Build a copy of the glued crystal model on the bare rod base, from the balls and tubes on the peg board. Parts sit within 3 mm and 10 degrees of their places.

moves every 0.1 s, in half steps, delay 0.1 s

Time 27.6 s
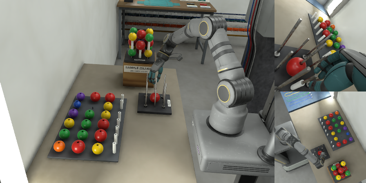C531 R530653531500600498426498433016t513525605i518554605m504553605e577570490

R467406491t500497500i500503500m500503500
R440432484m500503500
R406464474500502500500
R382494467502504499500
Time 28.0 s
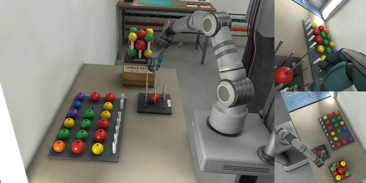C531 R527637530500600498426498433021t513522605i518556605m503556605e577566485

R370526462502508499500
R368550459503512497500
R372572461503514500500
R380586461504514502500
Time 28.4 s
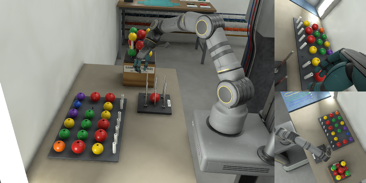C531 R510638525501600498424500435022t512522605i518557605m503557605e571569485

R398590467
R416586473
R441570482
R464554488
